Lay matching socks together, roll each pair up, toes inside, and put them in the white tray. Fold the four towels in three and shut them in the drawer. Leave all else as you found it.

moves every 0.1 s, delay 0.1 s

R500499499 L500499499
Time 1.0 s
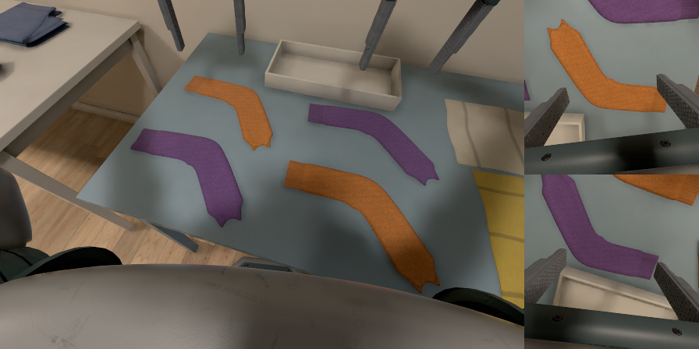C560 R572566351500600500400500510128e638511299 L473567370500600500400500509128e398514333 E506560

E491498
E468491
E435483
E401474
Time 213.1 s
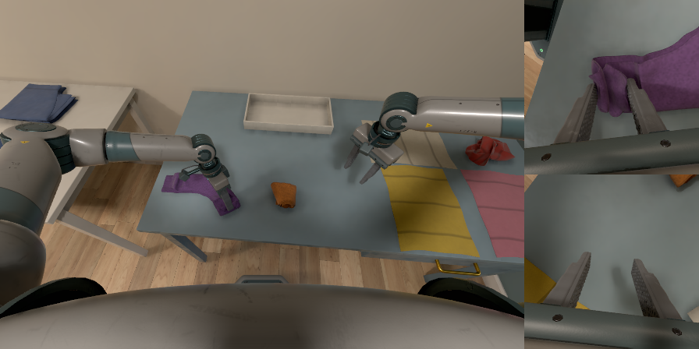C558 R580650344500600501445499583060e648555301 L469686332516596478444527578043e386586318 E500558

L495501505508500505500
L497500504506500504500
hold
hold
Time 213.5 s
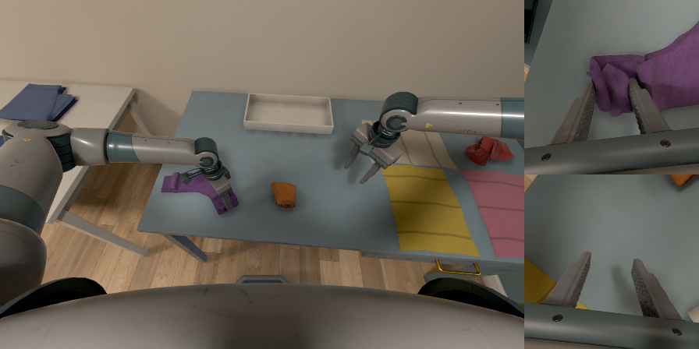C558 R580650344500600501445499583060e648555301 L468686334509599488443515581048e388586319 E500558

L499500499
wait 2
L499499499
L499499499501500500500
L499496499502500501500
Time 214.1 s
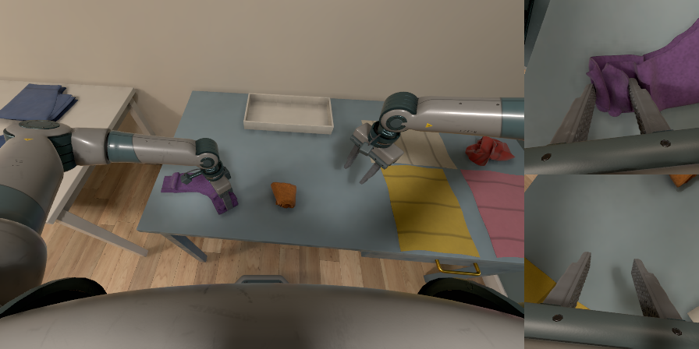C558 R580650344500600501445499583060e648555301 L468686334508599488443514581048e388586319 E500558

L498494500503500502500
L498490501505500503500
L498487501506500505500
L499487499509500506500
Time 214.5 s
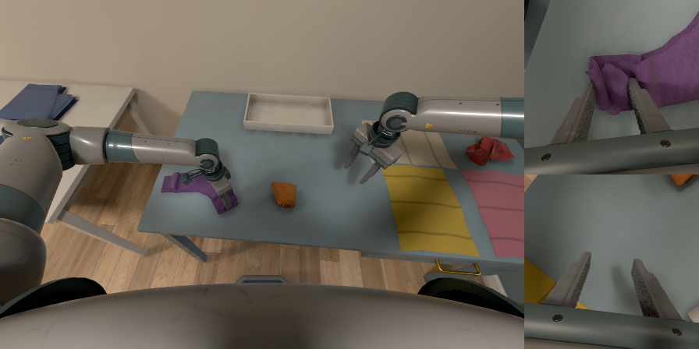C558 R580650344500600501445499583060e648555301 L467684334506600492442510581048e387585319 E500558

L501490497510500507500e511495509
L503493493511500508500
L506494491510500507500
L507495489509500507500
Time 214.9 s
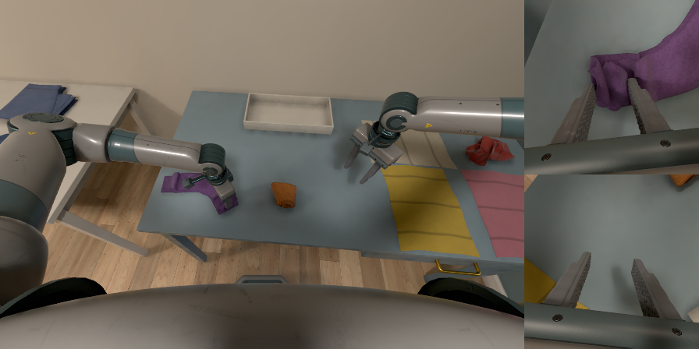C558 R580650344500600501445499583060e648555301 L468681333498600503442496581048e390583321 E500558

L507495489508500506500
L506496490507500505500
L505496492506500503500
hold
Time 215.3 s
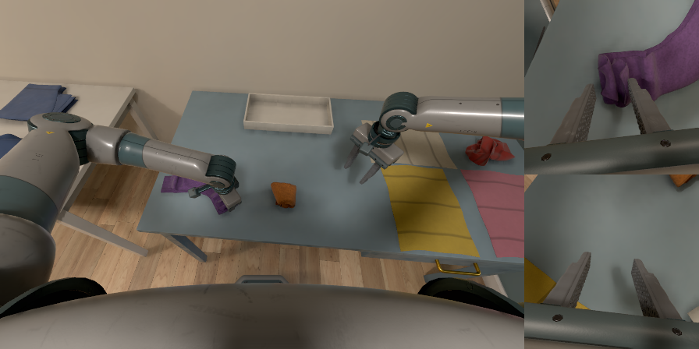C558 R580650344500600501445499583060e648555301 L470680330491599513443485580048e396585324 E500558

hold
hold
hold
L499502499501500501500
L498505499502500502497
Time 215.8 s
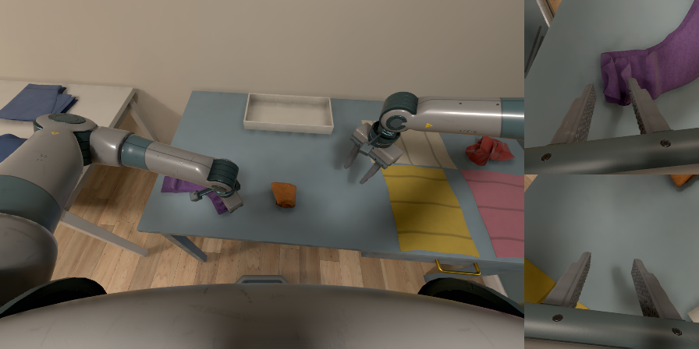C558 R580650344500600501445499583060e648555301 L471679329490598515443482580048e397586324 E500558

L498509499503500503500
L497511499504500503500
L498514499
L498515498501500501500
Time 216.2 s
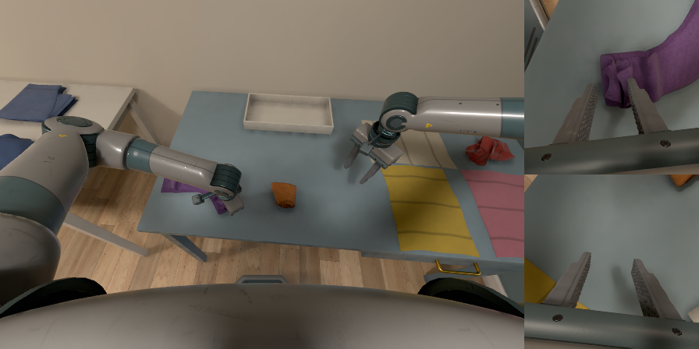C558 R580650344500600501445499583060e648555301 L470682329487598518443478579045e399588324 E500558

L498513499499500500500
L499509499498500499500
L499505499
hold
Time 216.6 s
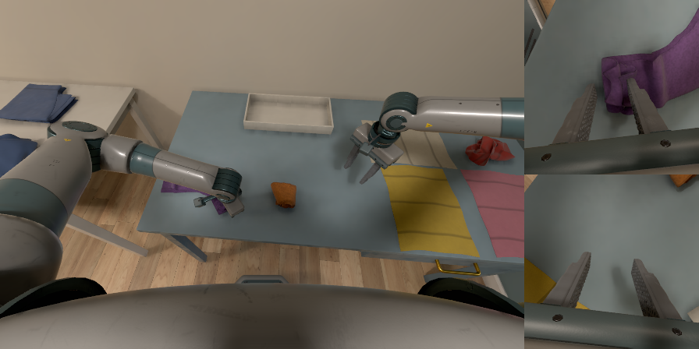C558 R580650344500600501445499583060e648555301 L470687329487598517443478580045e400591323 E500558

hold
L499500499
hold
hold
hold
